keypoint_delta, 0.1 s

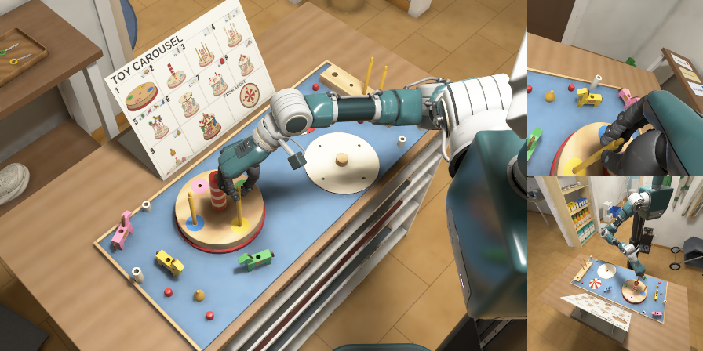R -47 1003 643, -5 99 -11, -96 -8 -28, 2, tips 15 36 124, 24 53 126, 7 53 125, -10 42 60, -22 40 55. Base. Camera 1193, 1 83 56, 100 -1 0

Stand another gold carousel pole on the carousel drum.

R500504499496499499505499501t500505499i499498499m500497499r500500500l501499500 B500500500
